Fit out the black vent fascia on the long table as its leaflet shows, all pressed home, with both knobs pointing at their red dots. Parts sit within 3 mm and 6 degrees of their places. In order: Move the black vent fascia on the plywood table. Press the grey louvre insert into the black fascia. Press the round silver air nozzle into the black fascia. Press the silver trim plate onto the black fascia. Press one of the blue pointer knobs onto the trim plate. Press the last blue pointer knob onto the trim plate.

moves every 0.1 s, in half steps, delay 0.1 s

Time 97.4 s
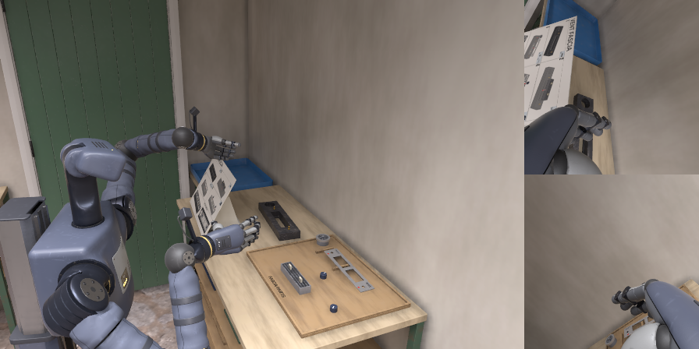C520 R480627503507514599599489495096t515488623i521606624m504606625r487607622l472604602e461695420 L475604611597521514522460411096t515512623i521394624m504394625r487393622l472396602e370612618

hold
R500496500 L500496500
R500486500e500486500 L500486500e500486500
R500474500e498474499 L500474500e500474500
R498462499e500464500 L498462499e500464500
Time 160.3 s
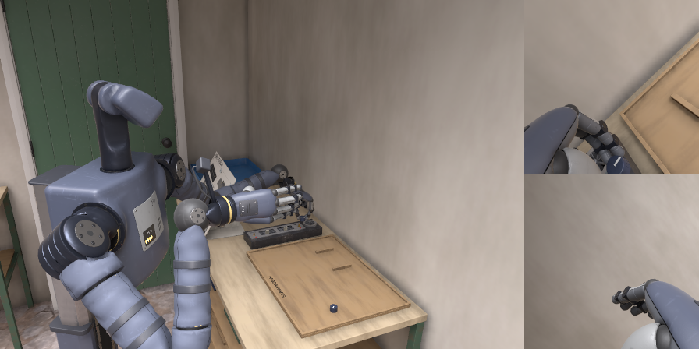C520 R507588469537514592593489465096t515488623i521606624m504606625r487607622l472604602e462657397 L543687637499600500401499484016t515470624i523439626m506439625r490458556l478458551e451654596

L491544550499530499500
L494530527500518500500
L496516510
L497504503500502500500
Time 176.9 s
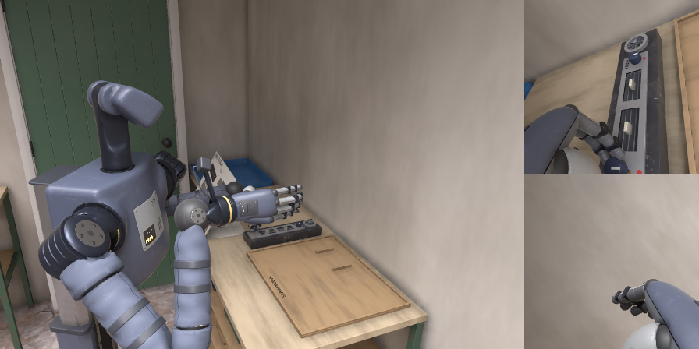C520 R507588469537514592593489465096t515488623i521606624m504606625r487607622l472604602e462657397 L492696625500600499442499419015t515470625i524443625m505438625r490457556l478458551e399658590

L499498499500500500500
hold
L500500500
L500502500
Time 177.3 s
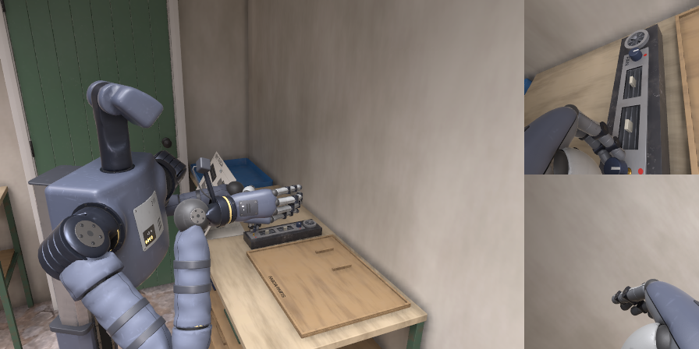C520 R507588469537514592593489465096t515488623i521606624m504606625r487607622l472604602e462657397 L492696626499600498442498419015t515470625i524443625m505438625r490457556l478458551e399658590

L503506497496500504500t499481494
L504512496495502509500
L504512498496502507500
L502510504
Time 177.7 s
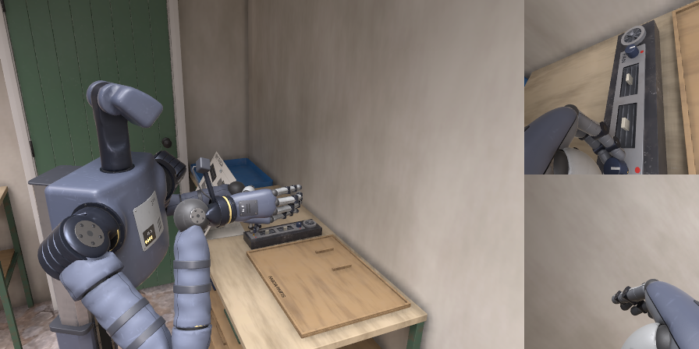C520 R507588469537514592593489465096t515488623i521606624m504606625r487607622l472604602e462657397 L492697625496600496441494419014t515470625i524443625m505438625r490457556l478458551e401657591

L499506504
L500504503
L499506501
L500508500
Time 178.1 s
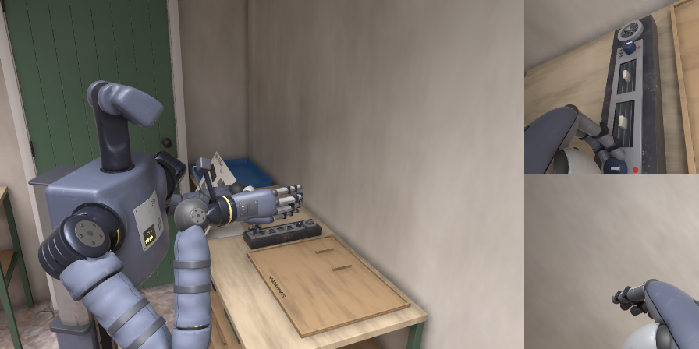C520 R507588469537514592593489465096t515488623i521606624m504606625r487607622l472604602e462657397 L492699626495600495441493419014t514470625i524443625m505438625r490457556l478458551e402657592

L500508500
L500504500
L499502499
hold
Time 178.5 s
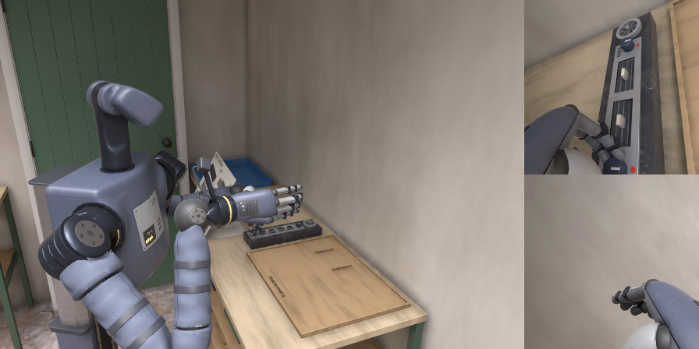C520 R507588469537514592593489465096t515488623i521606624m504606625r487607622l472604602e462657397 L492701626495600495441493419014t514470625i524443625m505438625r490457556l478458551e402658591

hold
L500500500
Lt500486496i499504498m500509496
L500502500t500495499i500502500m500503499
Lt500501500i500499500m500499500
Lt500502500i500498500m500498500
L500500500t500503500i500496500m500497500
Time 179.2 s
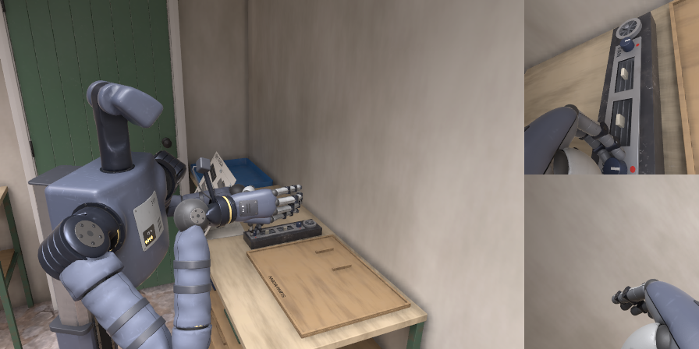C520 R507588469537514592593489465096t515488623i521606624m504606625r487607622l472604602e462657397 L492701626495600495441493419016t514471625i524442626m505437626r490457556l478458551e401658591

L499488499500500497500t500504500i500496500m500496500
L497474497496500493500t500510500i500485500m500488500r500501502l500502504
L491468492491500483500t501510500i500485500m501489500r500502506l500501503
L487468488487498476500t501507500r500501504l501502506
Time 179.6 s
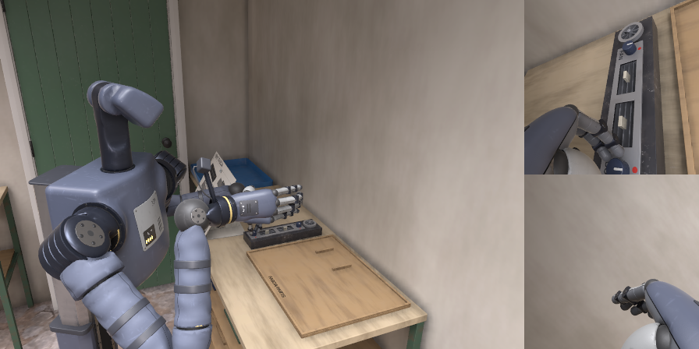C520 R507588469537514592593489465096t515488623i521606624m504606625r487607622l472604602e462657397 L492698626497600494441493419027t514476625i524436626m505432626r490457557l478459551e400658591

L490480490491498483500
L497494497r500500502l500500503e489496497
Ll500500502
Lr500500502
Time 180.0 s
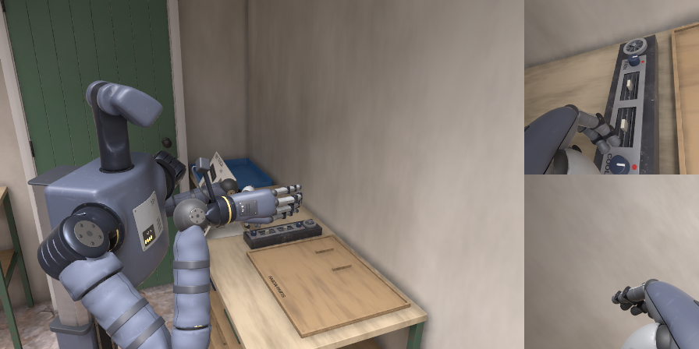C520 R506588469537514592593489465096t515488623i521606624m504606625r487607622l472604602e462657397 L491694623509599488441496419044t515483625i524424626m506424626r490459561l478461557e395659587

L499500499499500499500r500500502l501500502
L493500493493500485500r500500502
L485502486485500472500r500500502l501500501
L483506483482500467500
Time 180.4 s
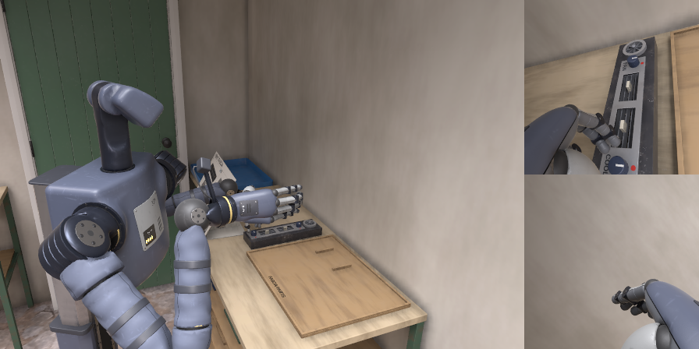C520 R507588469537514592593489465096t515488623i521606624m504606625r487607622l472604602e462657397 L491694623514598486441496419044t515483625i524424626m506424626r490459564l479461559e393659585

L484510485484498468500r500501501
L490514493488498481500r500501501
L497514497
L500514500
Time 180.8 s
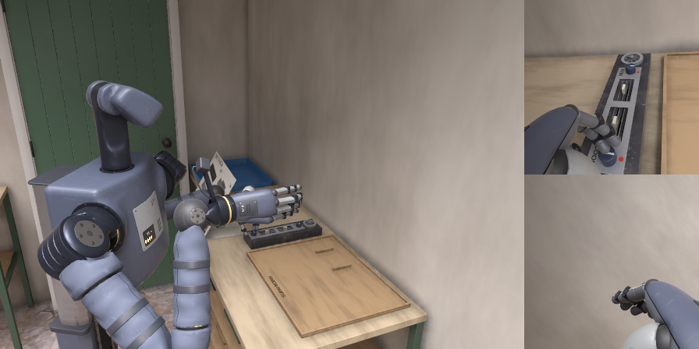C520 R506588469537514592593489465096t515488623i521606624m504606625r487607622l472604602e462657397 L488696620534591475441500419044t515483625i524424626m506424626r490460565l479461559e386662575

L500516500
L499520499
L499524499
L499526499m499498502
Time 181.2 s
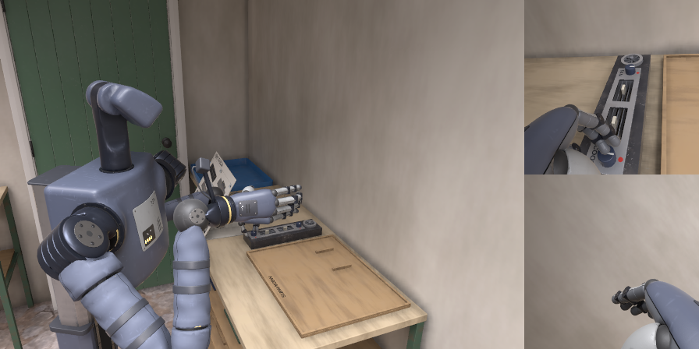C520 R506588469537514592593489465096t515488623i521606624m504606625r487607622l472604602e462657397 L489697620535590476441501419044t515483625i524424626m507425624r490460566l479461559e386662575

L499528499m499497503
L497526497
L497524497496500504500m498496504
L497512497m498495504
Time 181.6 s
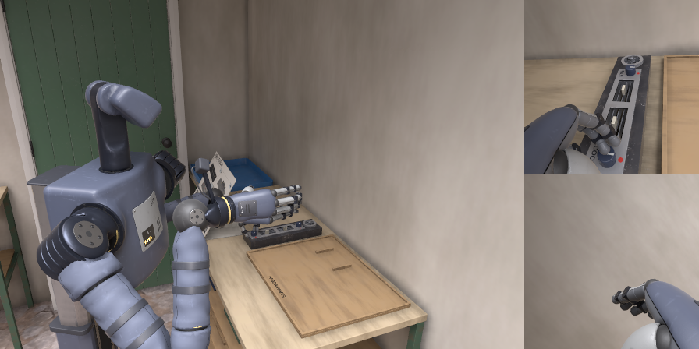C520 R506588468537514592593489465096t515488623i521606624m504606625r487607622l472604602e462657397 L489697620536590477441503419043t515483625i524424626m507426623r490460566l479461559e386663574

L497496497
L500472500m498496504
L501450501
L501460499m500501499
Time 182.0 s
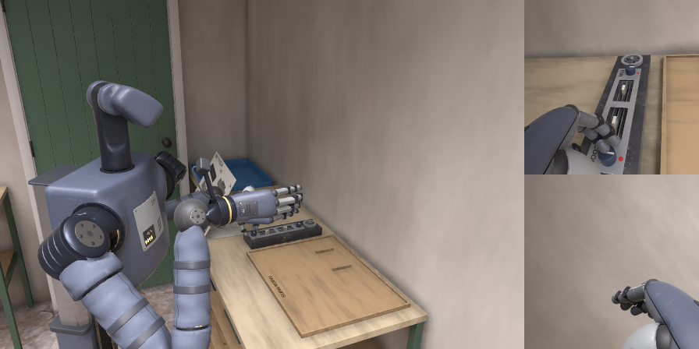C520 R507588469537514592593489465096t515488623i521606624m504606625r487607622l472604602e462657397 L488694620535591476441501419046t515483625i524424626m505421627r490460566l479461559e386662575

Lm501503498
L499498499m501503498
hold
hold
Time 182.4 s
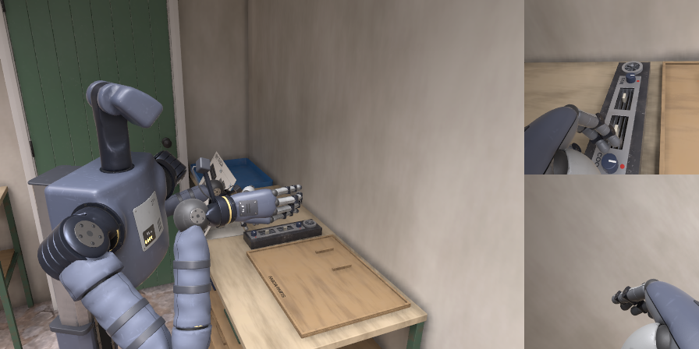C520 R507588469537514592593489465096t515488623i521606624m504606625r487607622l472604602e462657397 L488689619535591475441500419045t515483625i524424626m506423626r490460566l479461559e386661577

hold
L504476493501500501500t500507500i500492500m500492500
L507450481508498500500t500515500i500484500m500484500
L509434462532494498500t500522500i500478500m500478500
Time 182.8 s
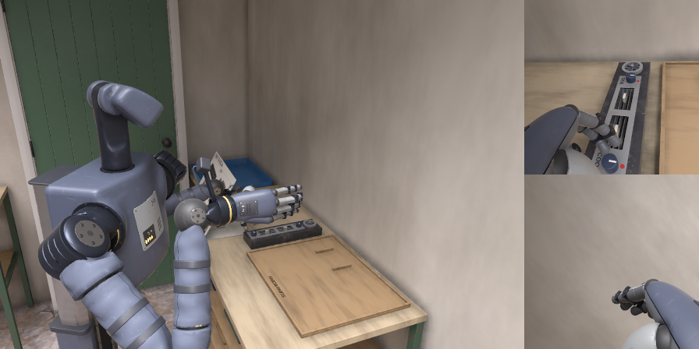C520 R507588469537514592593489465096t515488623i521606624m504606625r487607622l472604602e462657397 L489687619534591475441500419047t515484625i524423626m506422626r490460566l479461559e386660578

L511430445556490496500m500484499
L514436439568488493500t500509499
L513448446565488493500
L509462459552490494500e509528447
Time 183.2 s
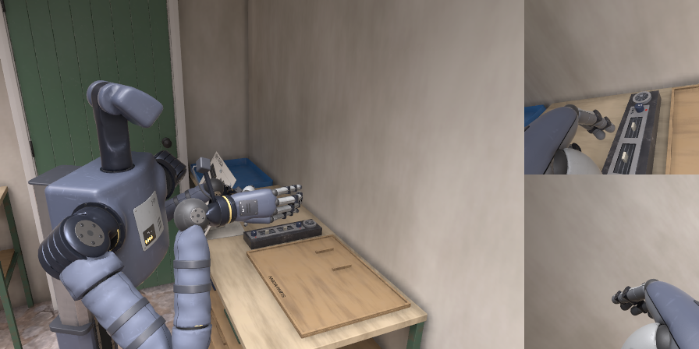C520 R507588469537514592593489465096t515488623i521606624m504606625r487607622l472604602e462657397 L491673610537592512447532421089t515505625i524401626m506401625r490460566l479461559e387666568

L506476473535494495500e498508479
L504488487518498498500e497500494
Le500498500
hold
